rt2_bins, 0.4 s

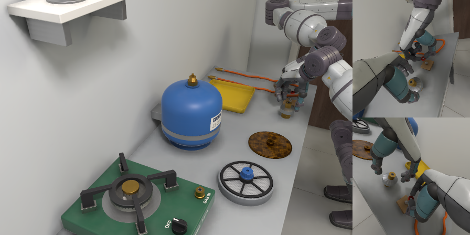R 491 186 56, 0 0 -100, 98 20 0, 5, tips 24 39 133, 27 73 136, 9 56 79. L 510 293 70, 0 0 -100, -59 80 0, 65, tips 22 -15 153, 34 -101 155, 9 -101 154. Base. Camera 713 1438 700, 18 -81 -55, -98 -22 1

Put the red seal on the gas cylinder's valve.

0 128 128 128 128 128 128 255 128 128 128 128 128 128 128 128 128 128 128 111 128 128 127 115 128 128 128 128 128 128 128 128 128 128 128 128
